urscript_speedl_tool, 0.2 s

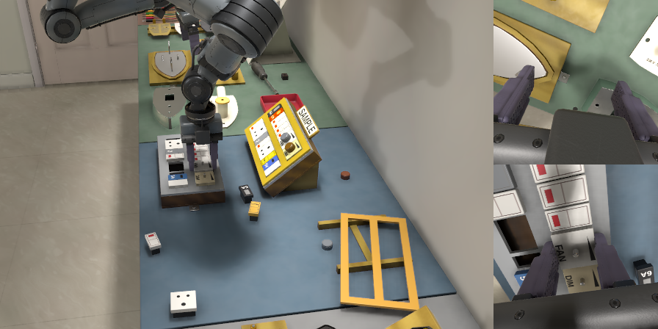R -105 731 1149, 0 100 0, 99 0 16, 43. L -174 638 1701, 6 99 16, 35 12 -93, 94. Base. Camera 789, 0 54 84, 100 0 0

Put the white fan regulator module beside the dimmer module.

speedl(in_tool([-0.001, -0.004, 0.041, 0.00, 0.00, 0.00]), a=5) # right
rq_move(172) # right
speedl(in_tool([0.000, 0.000, 0.000, 0.00, 0.00, 0.00]), a=5) # left
rq_move(1) # left
set_base([0.000, 0.000, 0.00])
